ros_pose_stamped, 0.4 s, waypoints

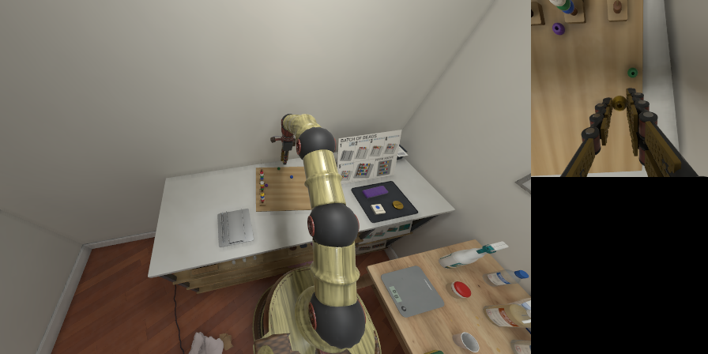R 803 -93 949, 1 -1 -100, 99 -15 1, 20. Base. Head -11 51. Camera 57 176 1746, 62 -12 -78, -19 -98 0
pose: {position: {x: 0.8028, y: -0.0927, z: 0.9492}, orientation: {x: 0.760, y: 0.650, z: 0.004, w: 0.006}}
gripper: {position: 0.0202}
base: {forward: 0.0000, left: 0.0000, turn_left: 0.000}
head: {pan: -0.191, tilt: 0.882}

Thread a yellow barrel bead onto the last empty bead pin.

pose: {position: {x: 0.8204, y: -0.0004, z: 0.9981}, orientation: {x: 0.760, y: 0.650, z: 0.004, w: 0.003}}
gripper: {position: 0.0155}
base: {forward: 0.0002, left: 0.0000, turn_left: 0.000}
